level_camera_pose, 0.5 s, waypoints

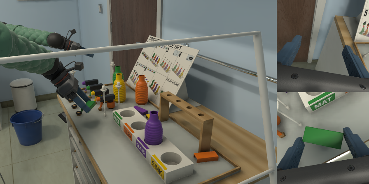R -194 396 849, 58 80 11, 18 0 -98, 75. L -281 347 1449, 89 41 22, 24 0 -97, 78. Base. Camera 498, 0 38 93, 100 0 0
R451599462558580511518500402075 L430587612589541522524500403078 B500500500

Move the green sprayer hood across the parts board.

R449615472559581501502500400065 L430587612589540522524500403078
